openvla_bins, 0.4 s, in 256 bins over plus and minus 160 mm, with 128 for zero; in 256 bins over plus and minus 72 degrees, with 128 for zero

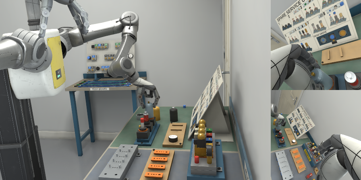R -214 -174 838, 8 97 24, 93 -16 33, 104, tips 9 -10 133, 25 112 135, 7 113 135, -11 113 131. L 66 75 1400, 8 97 24, -97 13 -20, 34, tips 15 -26 134, 25 -76 135, 7 -76 135, -11 -44 68. Base. Camera 535, -8 -97 -24

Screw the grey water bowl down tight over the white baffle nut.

128 128 128 128 128 128 255 128 128 128 128 128 128 128 128 128 128 128 128 129 128 128 133 194 144 47 128 128 128 128 128 128 128 128 128 128 128 124 128 128 128
